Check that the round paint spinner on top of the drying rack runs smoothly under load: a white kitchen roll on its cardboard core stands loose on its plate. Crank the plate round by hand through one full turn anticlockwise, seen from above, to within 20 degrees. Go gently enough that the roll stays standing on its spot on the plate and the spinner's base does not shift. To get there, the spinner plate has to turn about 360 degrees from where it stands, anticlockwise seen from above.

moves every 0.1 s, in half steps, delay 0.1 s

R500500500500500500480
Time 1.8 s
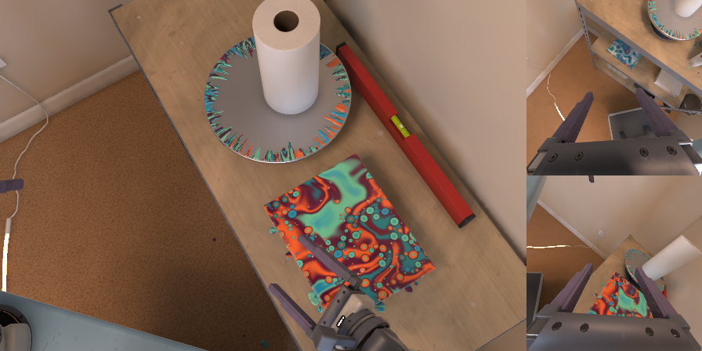C569 R493707294439540568553456573080e499616245 L373705333531587539592484463080e380609253

R495500509
R487500524500502498462
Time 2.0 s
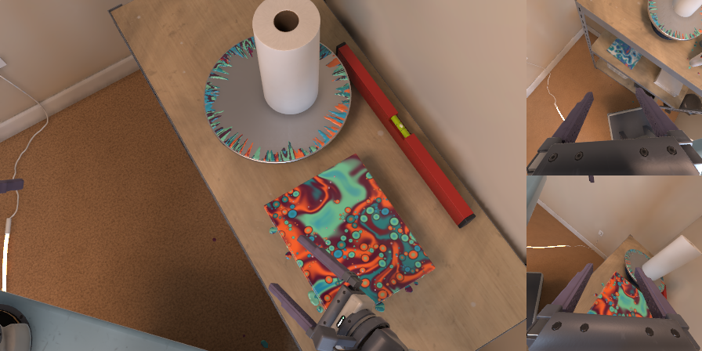C569 R493707294439540568553456573063e499616245 L373705333531587539592484463080e380609253

R473502551501504494500
R459506579501504492480
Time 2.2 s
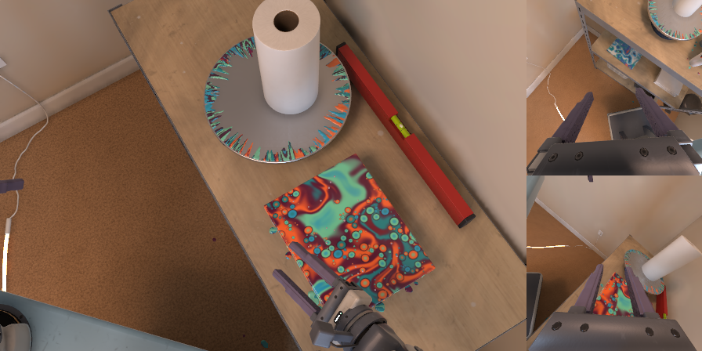C569 R492707296439540569553456573040e498616246 L373705333531587539592484463080e380609253

R451510600501506490500
R445512614500508488480
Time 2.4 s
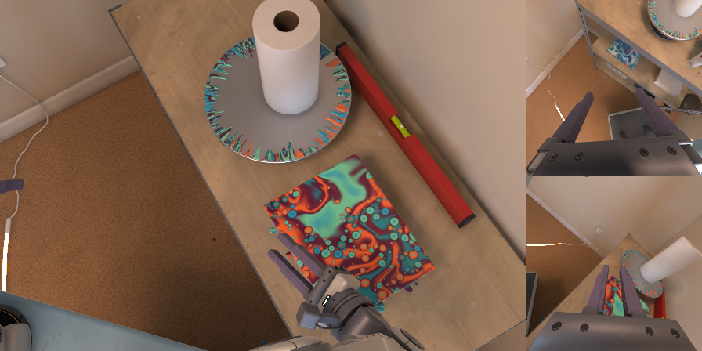C569 R488707303441541569553454572020e496615248 L373705333531587539592484463080e380609253

R442514617500508486500
R440518619500508486500
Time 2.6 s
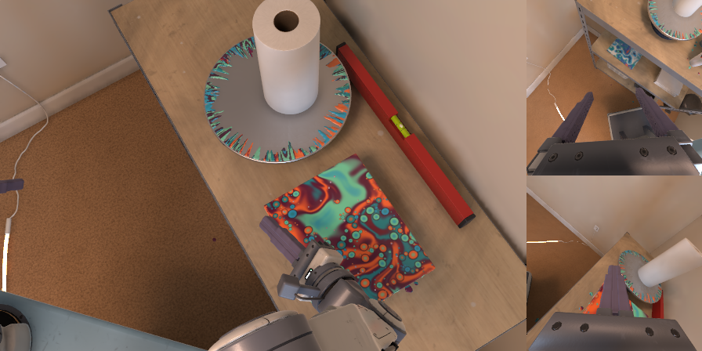C569 R482709316445544571552452571000e491614255 L373705333531587539592484463080e380609253

R442522619500508486500
R442526619500510484500
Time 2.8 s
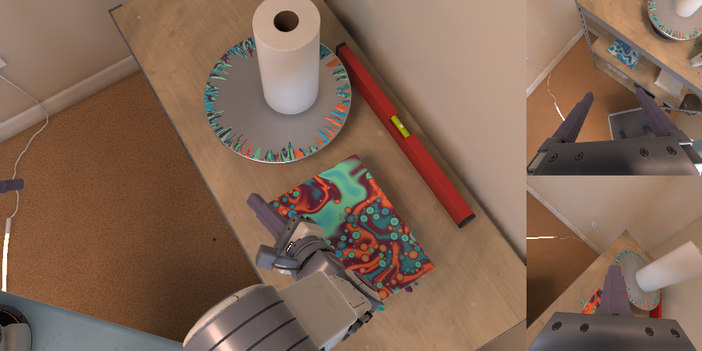C569 R478710323447546572552450570000e489614257 L373705333531587539592484463080e380609253

R444530618500510484500
R446536618500510484500
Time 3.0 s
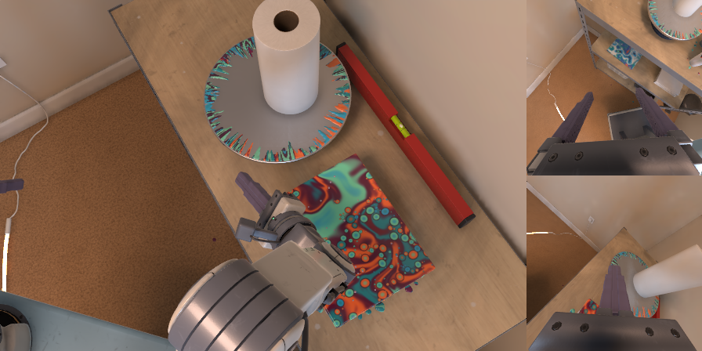C569 R472713336452549573551447568000e484615266 L373705333531587539592484463080e380609253

R448544616500510484500
R449552614498510482500
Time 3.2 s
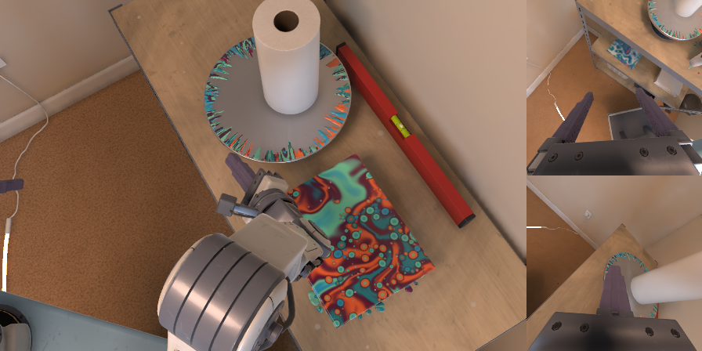C569 R467716346456551574550445567000e481617272 L373705333531587539592484463080e380609253

R453560611497512479500
R458566603497512479500
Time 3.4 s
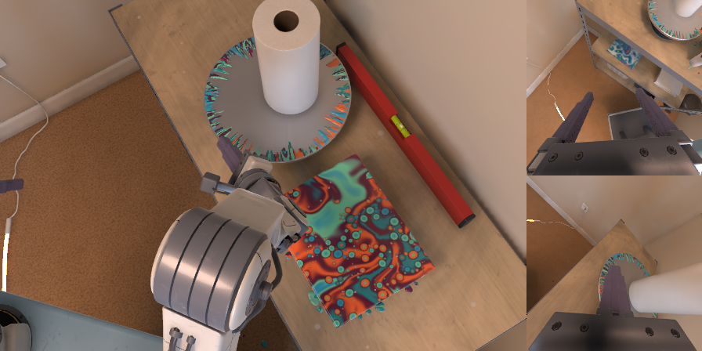C569 R463721356461554575549443566000e478620279 L373705333531587539592484463080e380609253

R466564586496510481500
R476554563496508485500
